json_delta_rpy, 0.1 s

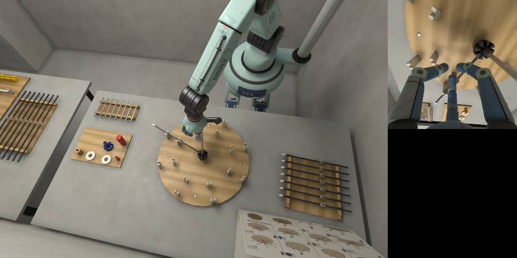R 393 -232 109, 0 -3 -100, 94 -35 1, 19, tips 0 -17 147, 15 9 147, -16 9 147. Base. Camera 795 -116 929, -46 -14 -88, -19 98 -5

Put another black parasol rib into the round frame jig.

{"arm": {"position": {"x": 0.6, "y": 26.4, "z": -1.0}, "rotation": {"roll": 0.0, "pitch": -0.2, "yaw": 2.3}}}
